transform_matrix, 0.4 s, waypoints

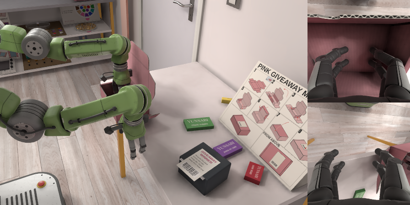R 502 -292 785, 8 35 -93, -1 94 35, 91, tips 19 -58 150, 18 49 151, -18 46 152, -18 -48 152. L 582 1 758, 1 -1 -100, 2 100 -1, 51, tips 19 33 147, 18 -33 147, -18 -34 147, -18 34 147. Base. Camera 254 -938 1434, 37 73 -58, 89 -45 2
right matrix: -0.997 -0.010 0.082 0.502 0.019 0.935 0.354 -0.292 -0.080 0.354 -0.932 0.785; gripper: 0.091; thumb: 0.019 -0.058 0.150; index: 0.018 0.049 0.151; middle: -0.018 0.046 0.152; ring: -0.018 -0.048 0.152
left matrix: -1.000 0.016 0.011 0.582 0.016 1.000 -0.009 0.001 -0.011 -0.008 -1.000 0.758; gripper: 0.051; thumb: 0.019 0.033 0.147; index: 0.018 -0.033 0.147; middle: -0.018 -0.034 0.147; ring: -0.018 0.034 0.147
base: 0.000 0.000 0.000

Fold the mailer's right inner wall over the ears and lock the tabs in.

right matrix: -0.988 -0.154 0.010 0.528 -0.141 0.928 0.345 -0.270 -0.062 0.340 -0.938 0.803; gripper: 0.108; thumb: 0.019 -0.059 0.146; index: 0.018 0.058 0.146; middle: -0.018 0.060 0.146; ring: -0.018 -0.059 0.146
left matrix: -1.000 0.009 0.000 0.580 0.009 1.000 -0.001 0.002 0.000 -0.001 -1.000 0.742; gripper: 0.065; thumb: 0.019 0.034 0.147; index: 0.018 -0.047 0.149; middle: -0.018 -0.033 0.147; ring: -0.018 0.039 0.148
